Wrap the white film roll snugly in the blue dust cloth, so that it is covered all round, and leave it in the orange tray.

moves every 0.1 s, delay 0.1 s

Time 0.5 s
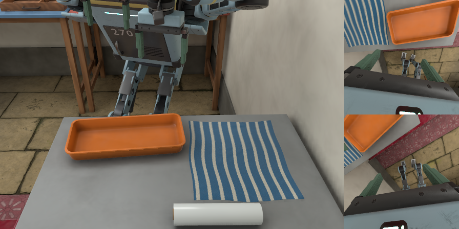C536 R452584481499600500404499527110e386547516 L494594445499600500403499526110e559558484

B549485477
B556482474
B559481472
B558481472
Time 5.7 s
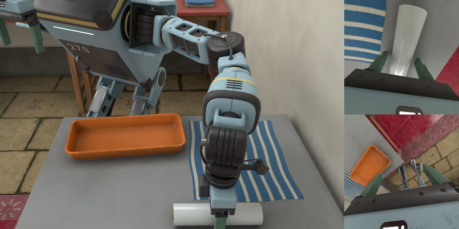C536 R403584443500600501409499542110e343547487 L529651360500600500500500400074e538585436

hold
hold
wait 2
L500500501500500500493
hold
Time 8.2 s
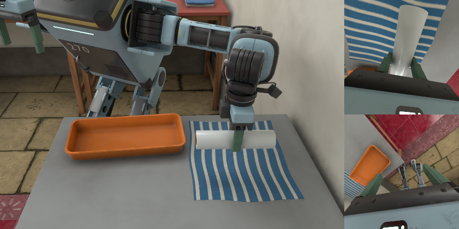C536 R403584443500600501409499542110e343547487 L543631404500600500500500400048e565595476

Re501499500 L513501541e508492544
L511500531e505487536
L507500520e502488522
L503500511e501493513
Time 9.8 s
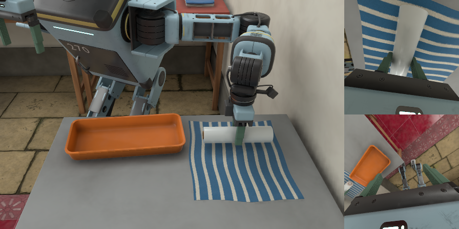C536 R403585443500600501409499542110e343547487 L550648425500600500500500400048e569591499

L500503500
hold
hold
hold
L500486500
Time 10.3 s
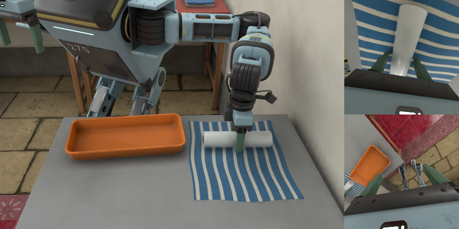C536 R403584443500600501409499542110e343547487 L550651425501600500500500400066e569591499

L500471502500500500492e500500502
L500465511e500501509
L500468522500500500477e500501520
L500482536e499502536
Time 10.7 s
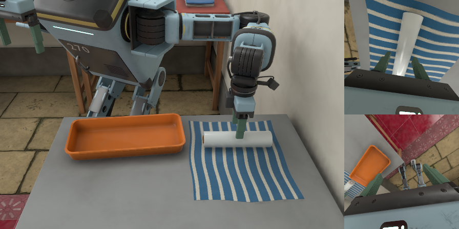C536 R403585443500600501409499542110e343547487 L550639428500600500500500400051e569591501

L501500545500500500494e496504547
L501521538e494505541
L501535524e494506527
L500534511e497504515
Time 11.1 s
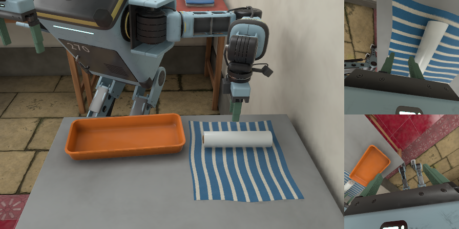C536 R403585443500600501409499542110e343547487 L550642445501600500500500400038e567593518

L500526504e499503506
L500520501e500503502
L500516500
L500508499
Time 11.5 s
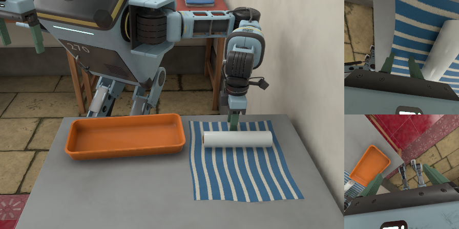C536 R403585443500600501409499542110e343547487 L550653447500600500500500400038e566594521

hold
hold
L500503499500500500490
L500503497500500500490
L500503495500500500490
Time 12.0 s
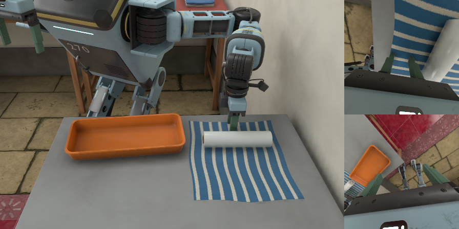C536 R403584443500600501409499542110e343547487 L550654446500600500500500400032e566594521

L501503495500500500490
L500503495499500500490
L500503496499500500490
L500504495
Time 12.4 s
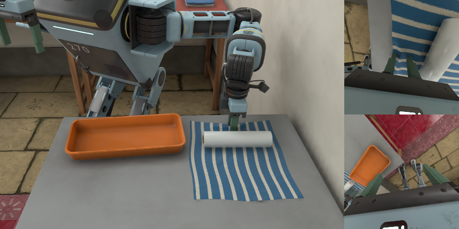C536 R403584443500600501409499542110e343547487 L550654444500600500500500400027e566594519

L500504495500500500490
L500503497500500500491
L500503499500500500495
L500503499500500500495
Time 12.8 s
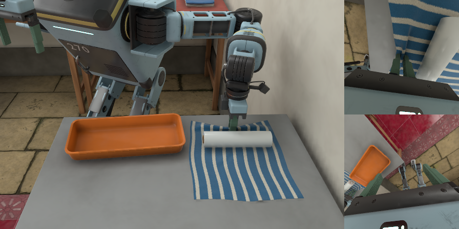C536 R403584443500600501409499542110e343547487 L550654443500600500500500400007e567594518

hold
hold
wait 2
L500489495e501501498
L500475488e502501489
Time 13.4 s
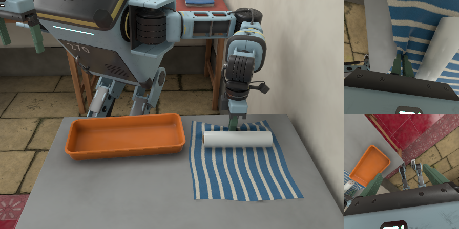C536 R403584443500600501409499542110e343547487 L550653443500600501500501400006e567594518

L500466476
L499466466
L499476458
L499488455e500496453
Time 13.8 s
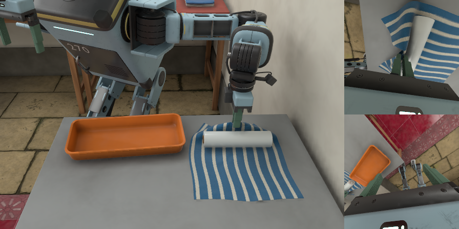C536 R403584443500600501409499542110e343547487 L550640431500600500500500400006e568593508

L499496453e498499455
L499499454499500500500e495499456
L499500454e493498458
L499502454
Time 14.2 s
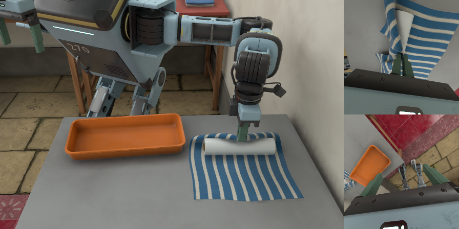C536 R403584443500600501409499542110e343547487 L550638411500600500500500400006e568591488

L499505456
L499511460
L500517467
L500520473
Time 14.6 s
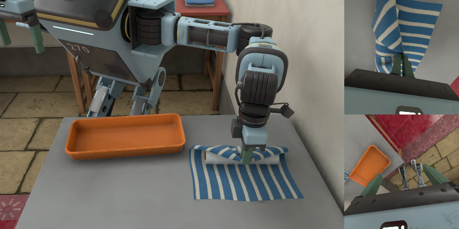C536 R403585443500600501409499542110e343547487 L550641393500600500500500400006e563590470

L500521480500500500500
L500519486500500500519
L500512492
hold
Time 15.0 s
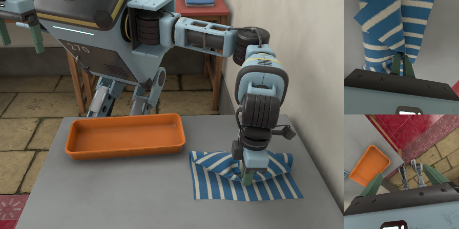C536 R403585443500600501409499542110e343547487 L550649385500600501500501400015e559590461

hold
L500497501
L500484500
L500471503
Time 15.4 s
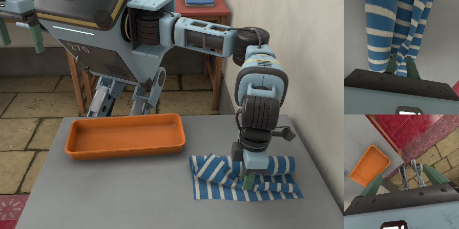C536 R403584443500600501409499542110e343547487 L550649385500600500500500400025e559591461

L500466516
L501470531
L502482544e517503538
L502494550e517506545
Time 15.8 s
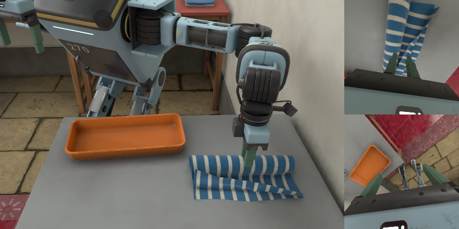C536 R403585443500600501409499542110e343547487 L550635394500600500500500400025e562589467

L501500545e513506541
L500501534
L500501522
L500501512
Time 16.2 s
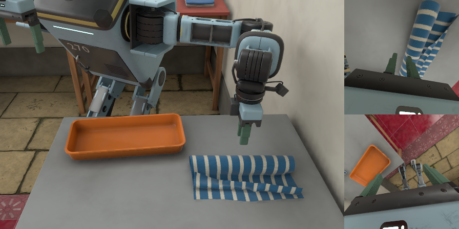C536 R403584443500600501409499542110e343547487 L550635411500600500500500400025e567592484

L500500505
L500500501
hold
hold
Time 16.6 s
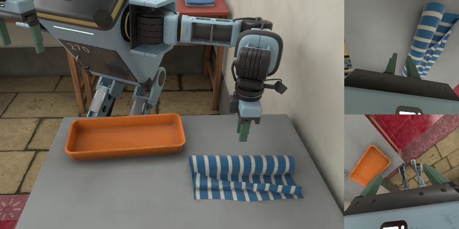C536 R403585443500600501409499542110e343547487 L550635413500600500500500400025e568592487

hold
L500513498
L500526496
L500527494
L500520493
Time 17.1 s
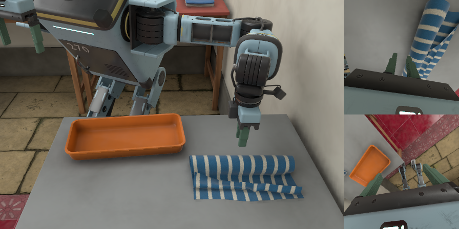C536 R403584443500600501409499542110e343547487 L550640412500600500500500400025e568591487

L500507486
L500495479
L499492474
L499494473
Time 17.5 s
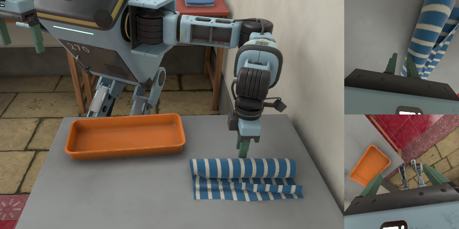C536 R403584443500600501409499542110e343547487 L550644406500600500500500400025e566591481

L499497470
L499499467
L500503466
L500505466
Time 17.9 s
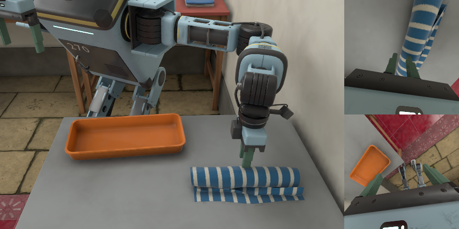C536 R403584443500600501409499542110e343547487 L550641394500600500500500400025e563590469

L499505467
L499505467
L500504466
L500504467
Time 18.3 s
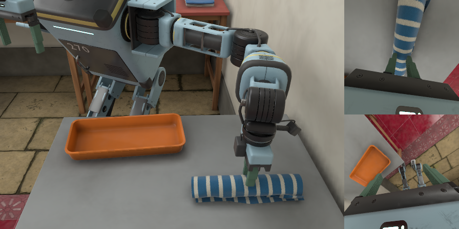C536 R403584443500600501409499542110e343547487 L550642379500600500500500400026e556590456

L500505476
L500504486
L500500493
L500494498
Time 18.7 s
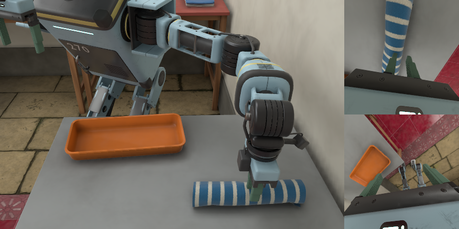C536 R403584443500600501409499542110e343547487 L550641369500600501500501400025e548590445

L501485504
L501480513
L501486527
L501495536
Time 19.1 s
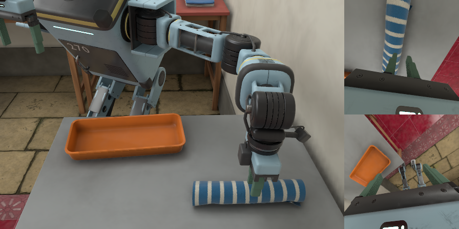C536 R403584443500600501409499542110e343547487 L550636371501600500500500400025e550589447

L501499533
L500500524
L500500515
L500500508
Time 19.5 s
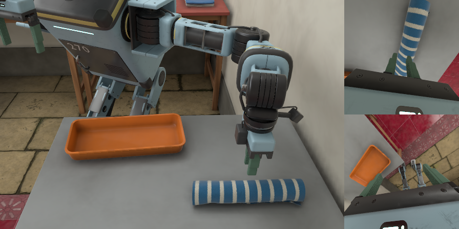C536 R403584443500600501409499542110e343547487 L550635384501600500500500400025e558589460

L500501504
L500501501
hold
hold
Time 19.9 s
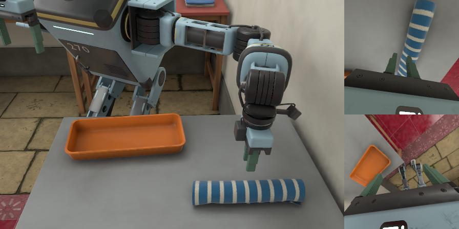C536 R403584443500600501409499542110e343547487 L550635386500600500500500400025e559589462

L500506500
L500513499
L500517497
L500517495
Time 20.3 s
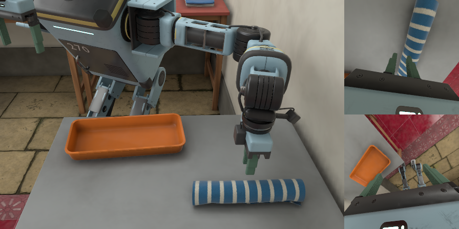C536 R403584443500600501409499542110e343547487 L550638386500600500500500400025e559589462

L500512492
L499505488
L499504481
L499504475
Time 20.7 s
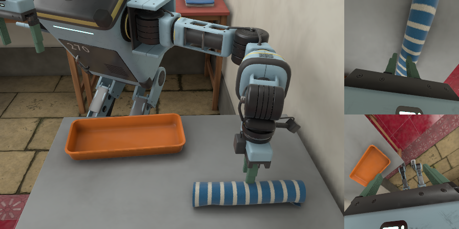C536 R403584443500600501409499542110e343547487 L550641382500600500500500400025e558590459

L499505473
L499505473
L499505473
L500504473
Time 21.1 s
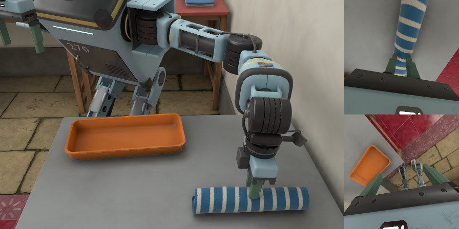C536 R403584443500600501409499542110e343547487 L550642370500600500500500400025e551590448

L500502473500500500500
L499504473
L499505479500500500500
L499505487
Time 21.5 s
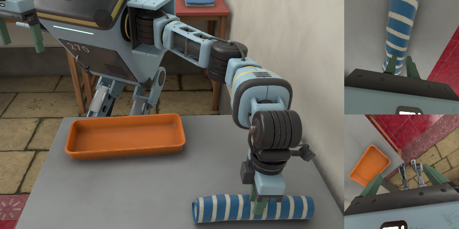C536 R403584443500600501409499542110e343547487 L550641359500600500500500400025e538590436

L500501493
L500495496
L500488499
L501483503499500500523
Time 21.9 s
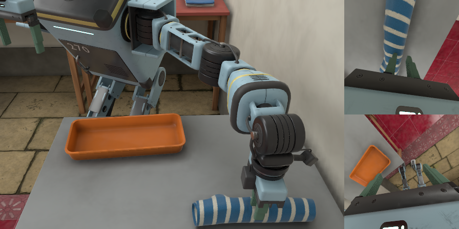C536 R403585443500600501409499542110e343547487 L550640357500600501500501400025e532589431

L501486505
L500492506500500500540
L500496506500500500531
L500498507500500500531
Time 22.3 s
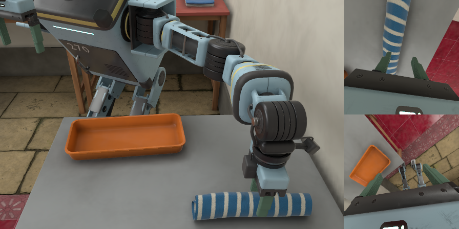C536 R403584443500600501409499542110e343547487 L550635359500600500500500400062e536588434

L501499508
L500499507
hold
hold
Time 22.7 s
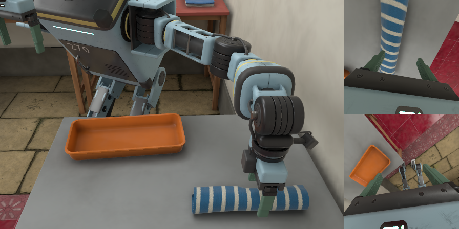C536 R403584443500600501409499542110e343547487 L550634362500600500500500400086e540588438

hold
hold
hold
hold
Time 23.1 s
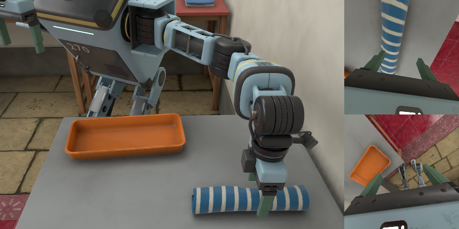C536 R403584443500600501409499542110e343547487 L550634362500600500500500400086e540588438

hold
L501500511500500500479
L501501523500500500460
L502501530500500500461
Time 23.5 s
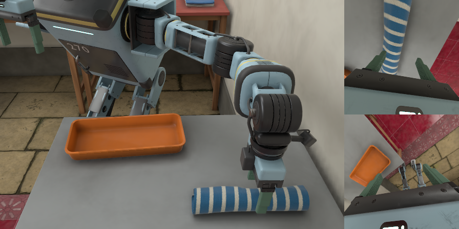C536 R403585443500600501409499542110e343547487 L550634365500600500500500400073e542588440

L500501531500500500460
L500501528500500500473
L500502522
L500507512
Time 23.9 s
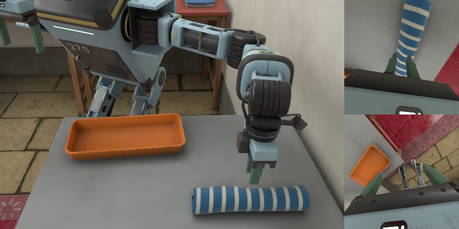C536 R403584443500600501409499542110e343547487 L550635377501600499500499400025e554589453

L500512503
L501516498
L501517495
L500512491
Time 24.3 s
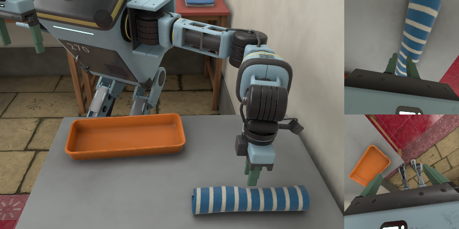C536 R403585443500600501409499542110e343547487 L550640379500600500500500400025e556590455

L499505488
L499503483
L499504479
L499504477501500500500e481499476
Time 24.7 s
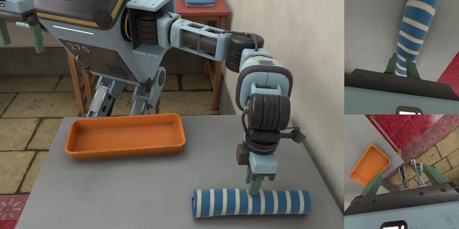C536 R403584443500600501409499542110e343547487 L550641373500600499500499400025e552590451

L499505478e480496478
L499505483e483498482
L499504489
L500499494
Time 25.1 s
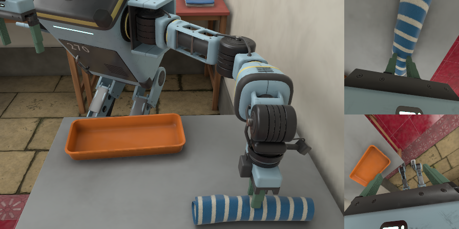C536 R403584443500600501409499542110e343547487 L550641365500600499501499400025e545589442

L500493497
L500485498
L500481499500500500517
L500486499
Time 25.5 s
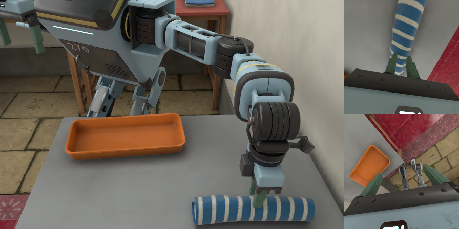C536 R403585443500600501409499542110e343547487 L550637363500600500500500400027e543589440

L500494499500500500529
L500498498
L500499498500500500530
L500499498
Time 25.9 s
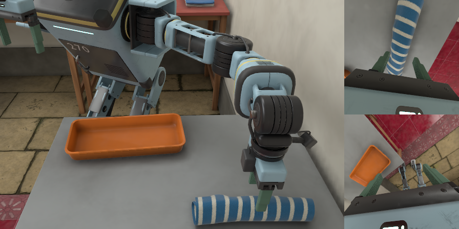C536 R403584443500600501409499542110e343547487 L550635363500600500500500400070e542587439

L500499498
L500499498
hold
hold
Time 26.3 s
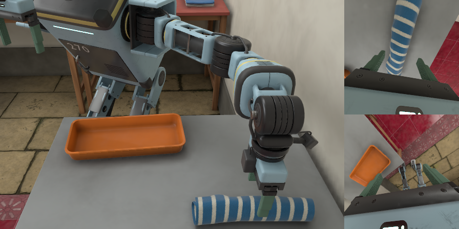C536 R403584443500600501409499542110e343547487 L550634362500600500500500400086e540587438

hold
L500511501
L500523502500500500496
L501530501
L500532500
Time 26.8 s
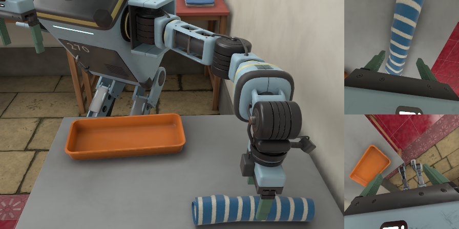C536 R403584443500600501409499542110e343547487 L550639362500600500500500400082e541589439

L499528500
L499520500
L500510500
L500503500500500500497
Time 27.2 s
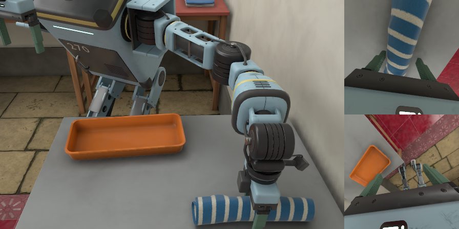C536 R403584443500600501409499542110e343547487 L550650362500600500500500400082e542592439

L500500500500500500497
L500500500500500500464
hold
hold
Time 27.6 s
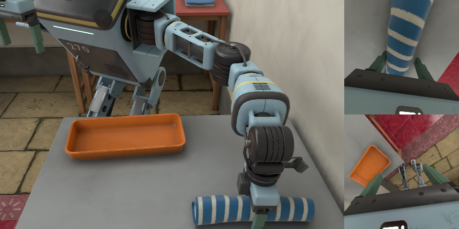C536 R403584443500600501409499542110e343547487 L550651362500600500500500400065e541593439

hold
hold
L500500500500500500493
L500500500500500500504
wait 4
L500486500
L499471501
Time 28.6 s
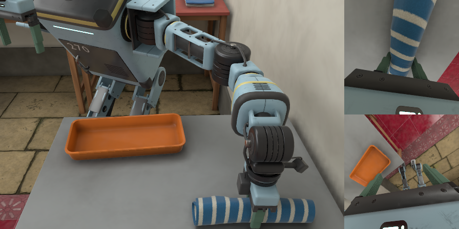C536 R403585443500600501409499542110e343547487 L550651362500600500500500400051e541593439

L494458505
L488453510
L479460518500499500500
L469472525500498500500
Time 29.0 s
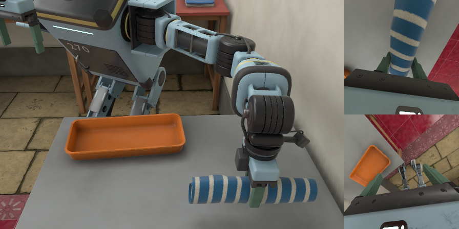C536 R403584443500600501409499542110e343547487 L546633365500600499501499400051e544588441

L463485530
L460494533500499500500
L459500534501498500500
L459502533501498501500
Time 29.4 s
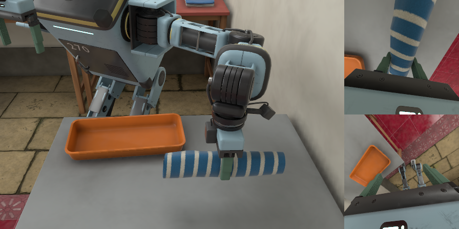C536 R403585443500600501409499542110e343547487 L530628378501600499503499400051e551588450

L459503533501498501500
L459503533
L458503533500498501500
L458502533500498501500
